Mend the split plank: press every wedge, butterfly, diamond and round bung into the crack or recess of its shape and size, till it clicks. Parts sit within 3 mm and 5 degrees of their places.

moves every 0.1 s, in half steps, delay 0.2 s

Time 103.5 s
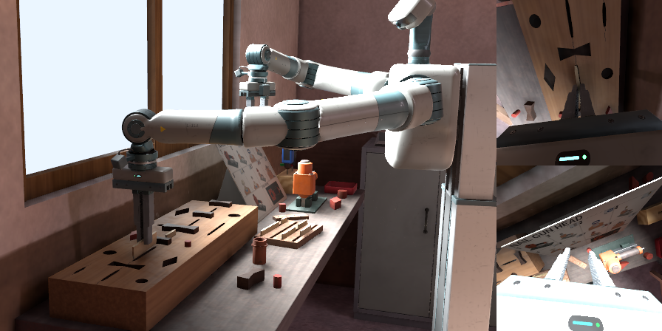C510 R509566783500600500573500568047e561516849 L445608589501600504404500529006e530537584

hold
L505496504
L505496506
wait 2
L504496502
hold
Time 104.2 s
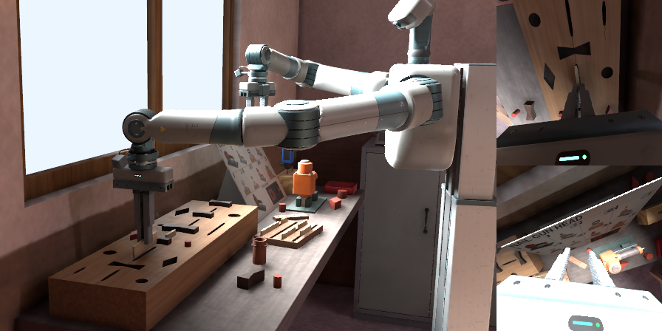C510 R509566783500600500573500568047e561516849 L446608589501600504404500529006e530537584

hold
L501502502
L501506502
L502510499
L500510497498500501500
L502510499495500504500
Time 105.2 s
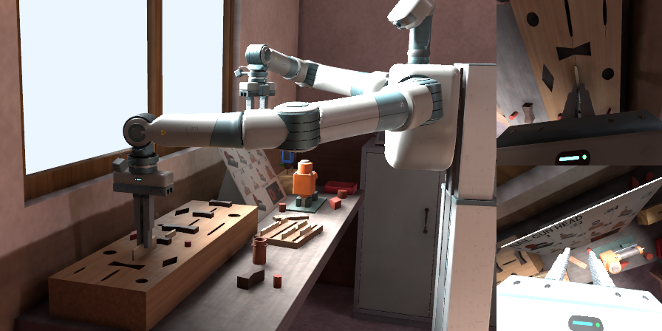C510 R509566783500600500573500568047e561516849 L445611589501600503404500529006e531539583

L503522500
L503526500
L503528500
L503534500
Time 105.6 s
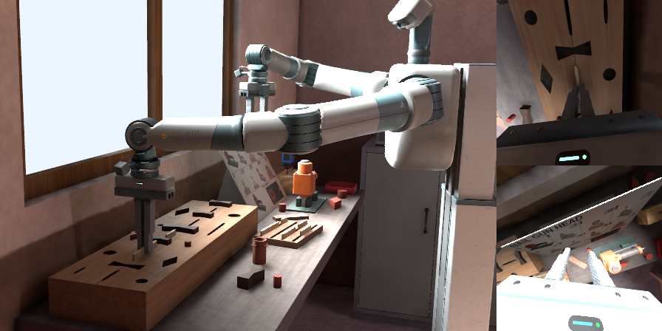C510 R509566783500600500573500568047e561516849 L445613589500600501404500529006e531540583

hold
L504514502e496500505
L503498500
L503494500
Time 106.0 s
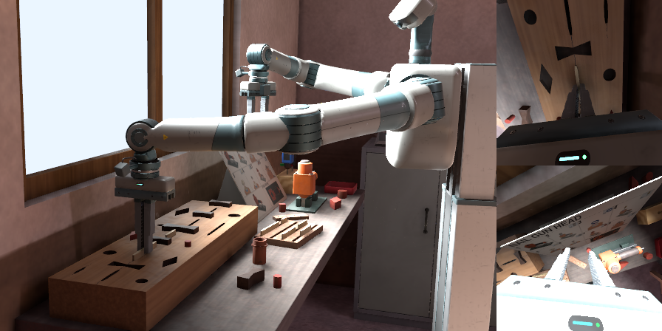C510 R510566784500600500573500568047e561516849 L445614589499600501404499529006e531540584

L504492502
hold
L504492502498500501500
hold
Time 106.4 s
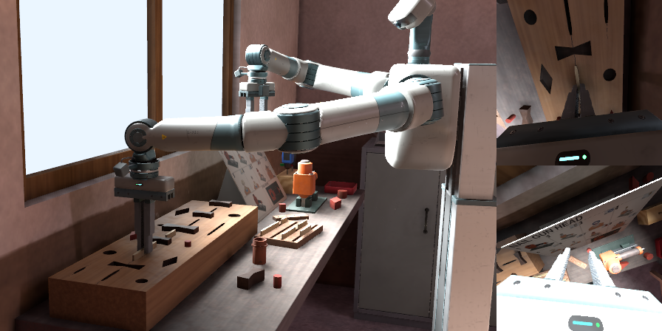C510 R509567783500600500573500568047e561516849 L445614589500600501404500529006e531539583

hold
hold
L504496502500500500500
hold
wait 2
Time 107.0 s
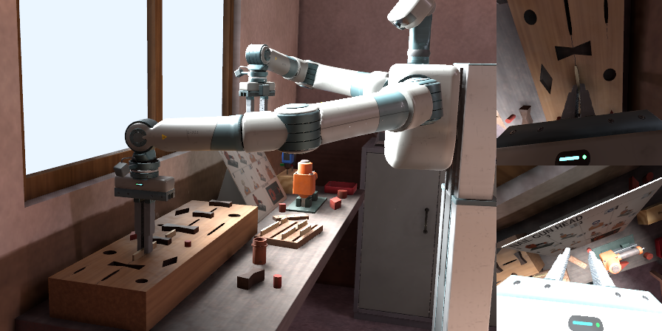C510 R509566783500600500573500568047e561516849 L445614589500600500404500529006e531539583

R501486514500498500500 L504496502500500500510
R500474530500496500500 L504494502
R497468564500494500500 L503482500
R494472594500490500500 L504466502498500501500
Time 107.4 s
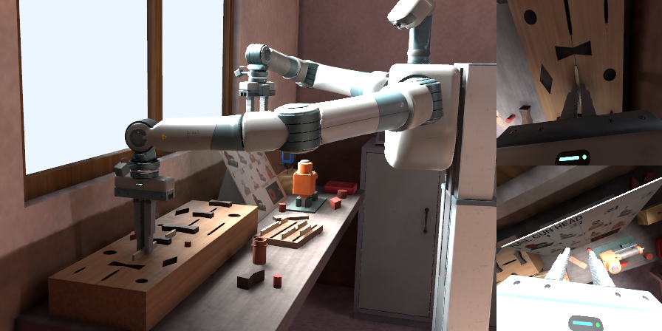C510 R509566784500600500573500568047e562516849 L446614589500600501404500529016e531539583

R493482622500488500500 L508438504
R492490638500486500500 L519416509498498501505
R492496645500486500500 L542400516500494500500
R490498646501484502500e557506537 L563394525500490500500
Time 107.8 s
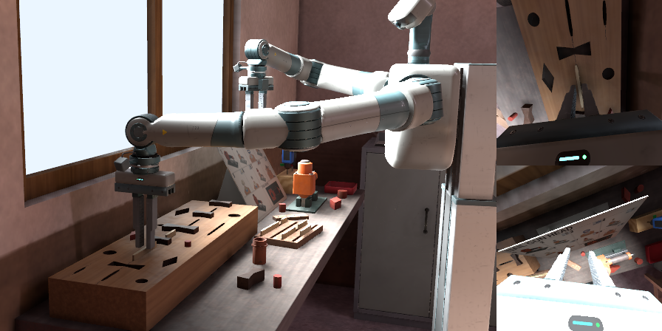C510 R508562796500600500570500572047e568515854 L446610589500600500404500529016e532537582

R490498646501484502500 L582398531500488500500
R490498646501484502500 L593402536502488499500e553462444
R490498646501484502500 L599406537502486499500
R490500646501484502500 L600406538500486497500
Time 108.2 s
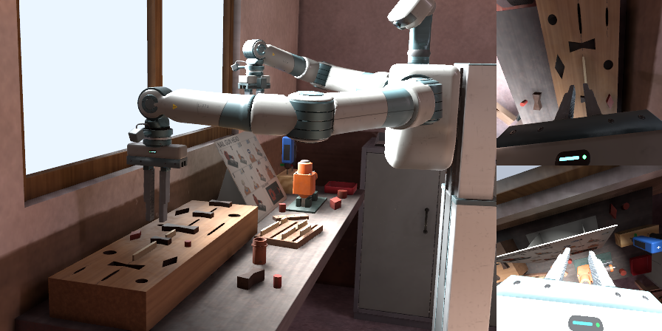C510 R507562819500600499563500577047e578517860 L454594593499600500403499525021e538531574

R489508647503486500500 L603408539500486497500
R489516644503486500500 L603410539500486497500
R490538639503486500500 L607420541502484499500
R491558630503486500500 L611434543502484499500
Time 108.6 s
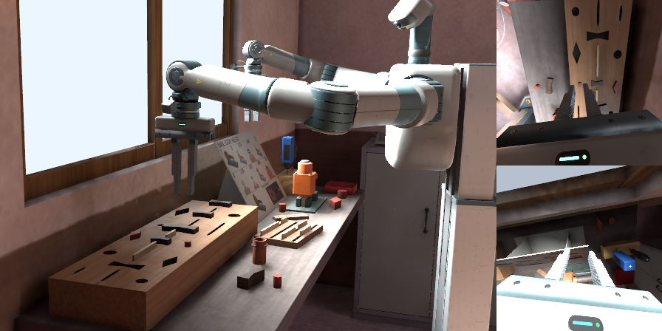C510 R505562842500600499556501583047e584518864 L469579598499600499402499518021e547526566

R493582609503488500500 L611456543502484499500
R494596584501492502500 L603476539502486496500
R497606550501494502500 L581490530502488496500
R498610524 L557498520
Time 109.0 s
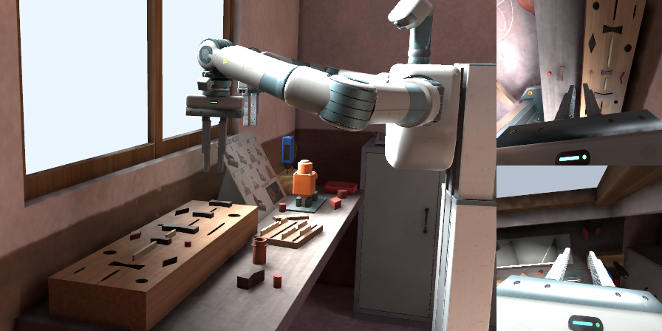C510 R503569863500600499550500587047e586521865 L486568605498600499400498509021e556523560

R500612507e502534503 L533500511
R503610500 L516500505502498499500e500496500
R502610499 Le497496502
R503610498
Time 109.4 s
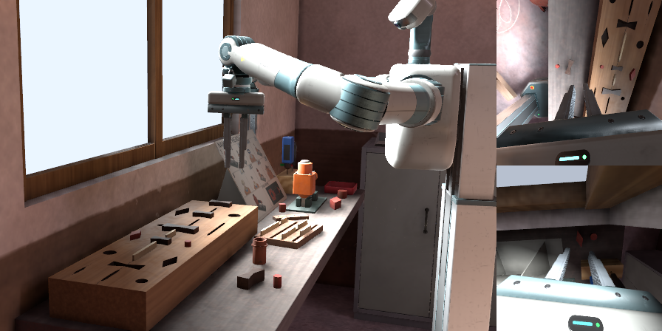C510 R503587870500600499548500588047e588528866 L496567608499600500400499504021e560523557

R502612499
R502608499
R502600499
R503590500
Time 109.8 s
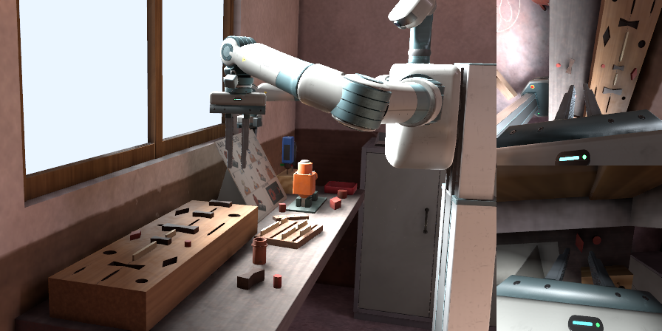C510 R503605870500600500548500588047e588533866 L497567609500600500400500503021e560523556

R503568500
R503546500
R502522499
hold
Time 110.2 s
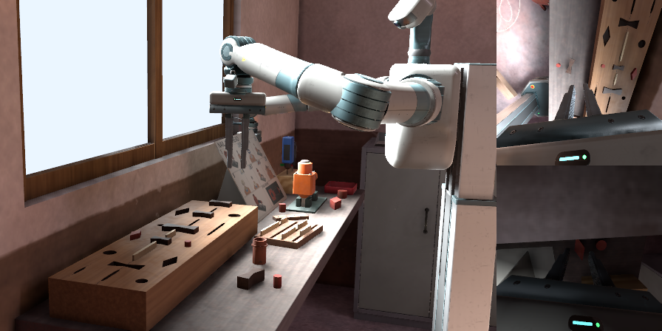C510 R503620870500600500548500588047e587539865 L497567609500600500400500503021e560523556

hold
R502498499
hold
hold
hold
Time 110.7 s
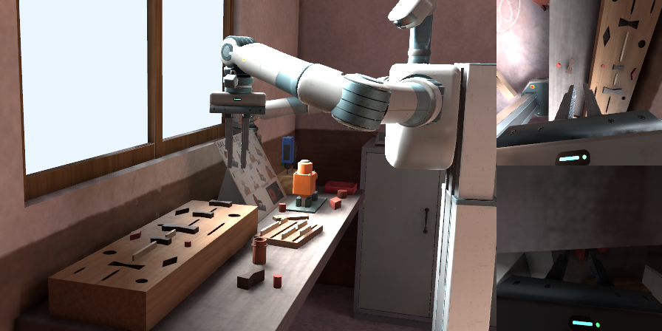C510 R503623870500600500548500588047e587540865 L497567609500600500400500503021e560523556

hold
R503498500 L502500499
L500500497
R501498502
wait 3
R503508500
R503518500
R504530499
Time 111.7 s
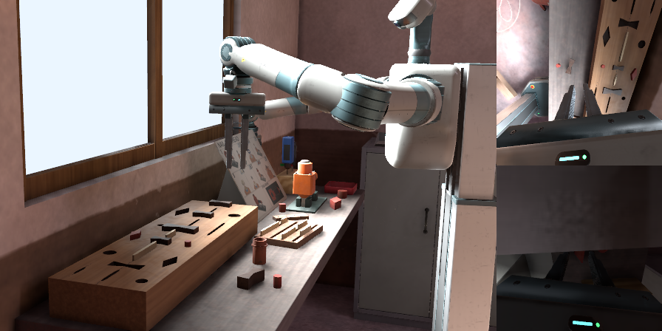C510 R503624870500600500548500588047e587540865 L497567608500600500400500503021e560523556

R503536500
R502534499
R502526499
hold
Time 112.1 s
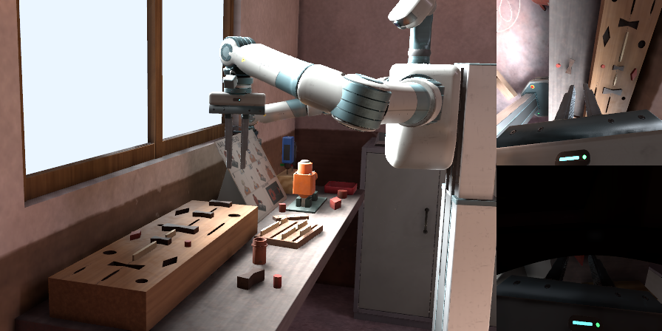C510 R503628870500600500548500588047e587542864 L497567608500600500400500503021e560523556

hold
hold
R502500499500500500460
R502500499502500499460
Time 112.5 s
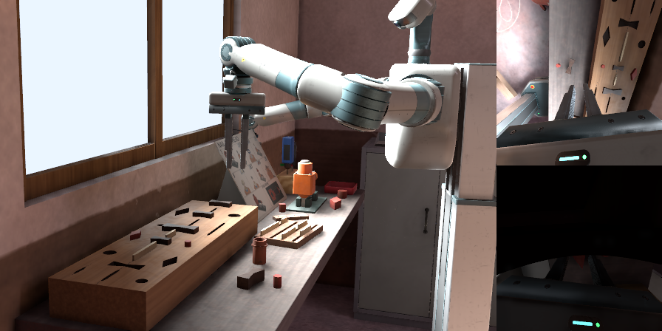C510 R503631870500600500548500588047e586543864 L497567608500600500400500503021e560523556

R502498499500500500468
hold
R502496499
R502484499
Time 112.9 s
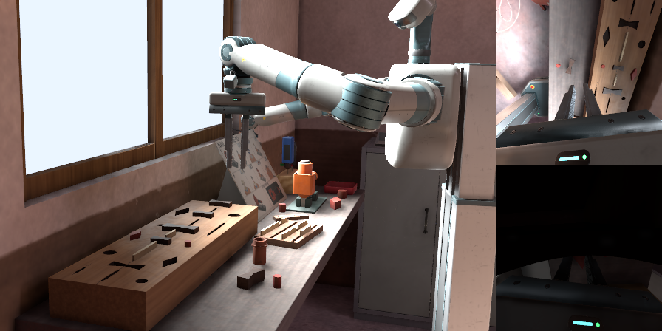C510 R503631870500600500548500588029e586543864 L497567608500600500400500503021e560523556

R502464499
R502434499
R503406500
R503386500
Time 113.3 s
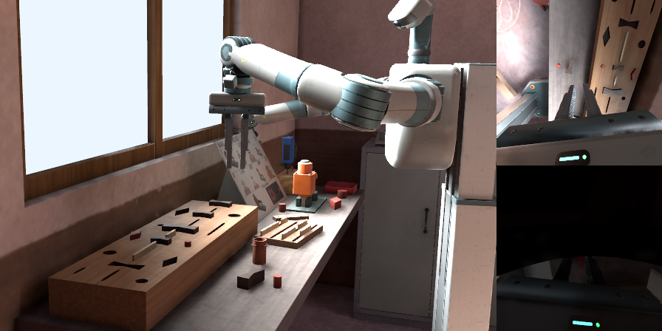C510 R503628870500600500548500588029e586543864 L497567608500600500400500503021e560523556

R503378500
R502374499
R502374499
R502374499
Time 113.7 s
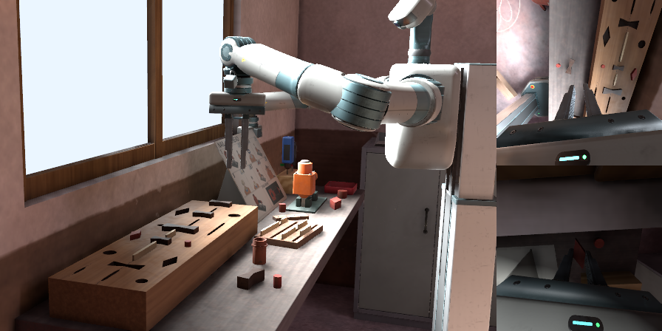C510 R503611870499600500548500588029e588537866 L497567608500600500400500503021e560523556

R502374499
R503374500
R504374495e482452493
R507374480502498499500e490450493
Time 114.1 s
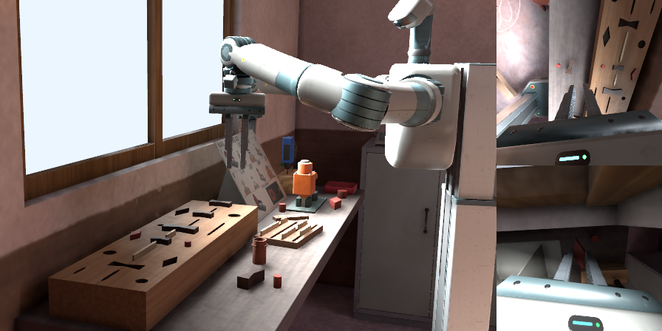C510 R503591870500600500548500588029e589530866 L497567608500600500400500503021e560523556

R512376459502494499500
R518384433502488499500
R524394411499482498500
R530414392499478498500
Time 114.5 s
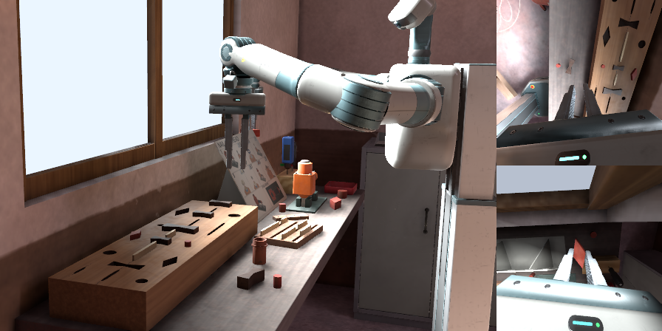C510 R504572866500600500546500589029e588522866 L497567608500600500400500503021e560523556

R533436376499476498500
R535460368499476498500e494482495
R537480361499474498500e490478493
R538494358497474500500e486476491
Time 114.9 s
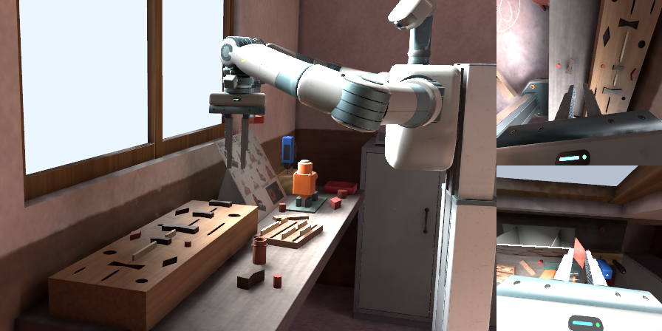C510 R508558849500600501536499593029e587517865 L497567608500600500400500503021e560523557

R538504358497472500500e479486488
R536520360497474500500e472494486
R535538362497474500500
R536558367499476498500
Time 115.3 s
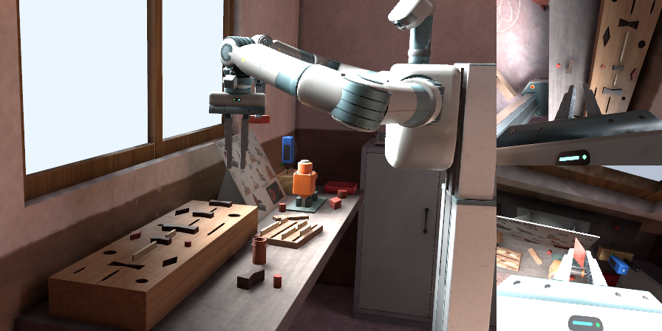C510 R513557827500600501522499598029e586514864 L497567608500600500400500503021e560523557

R534572374499476498500
R532582378497476500500
R531586380497476500500
R531588380497478500500e445528469
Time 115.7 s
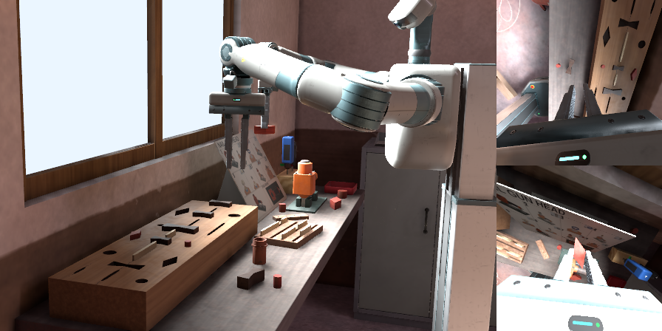C510 R518566806500600502508499600029e581515862 L497567608500600500400500503021e560523557

R531586380497478500500 Le497496502
R533584379497478500500
R533578379497476500500
R534566381499476498500
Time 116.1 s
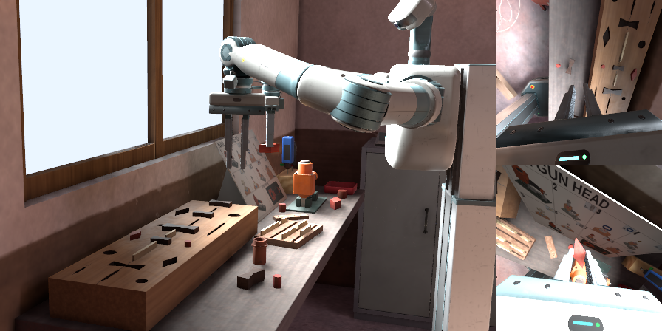C510 R522580787500600501496499600029e572520857 L497567608500600500400500503021e560523557

R532548388500478500500
R525528409498484501500
R518514437498488501500
R511504467
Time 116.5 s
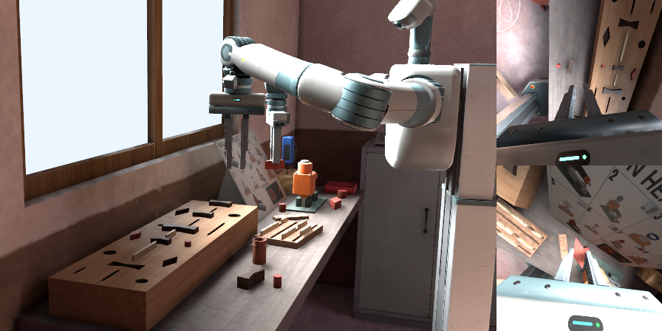C510 R526590768500600501483499599029e559524848 L497567608500600500400500503021e561523556

hold
R503498498
hold
hold
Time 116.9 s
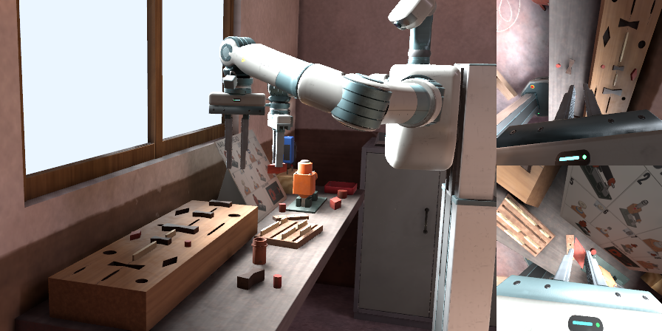C510 R528591762500600500479500598029e554526843 L497567608500600500400500503021e561523556

hold
B501505504
B504515512
B506527520
B509538528
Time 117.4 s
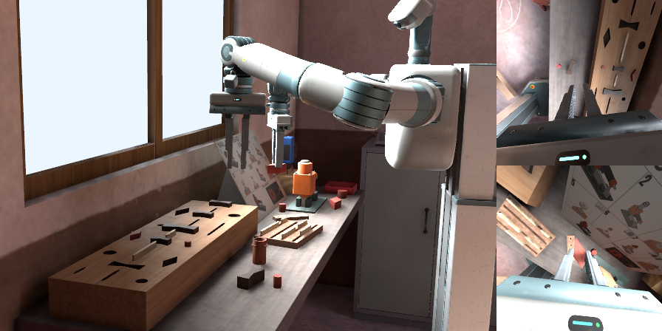C510 R527591761500600500478500598029e553526842 L497566607500600500400500503021e561523556

B510547535
B512554542
B512560546
B513564550
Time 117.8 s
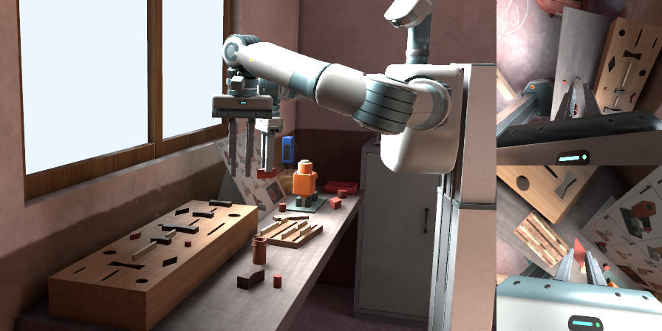C510 R517592734500600500470500595029e538526821 L500567578500600500400500494021e568523536

B514567551
B514567552
B513566551
B512562549
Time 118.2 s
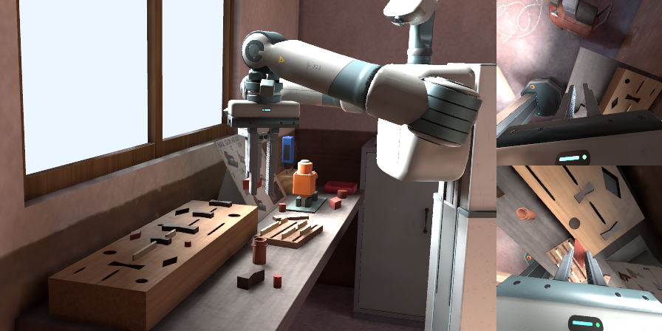C510 R506591689500600500456500590029e515526779 L513567532500600500402500479021e585523501

B512557544
B511550538
B509541532
B507531525
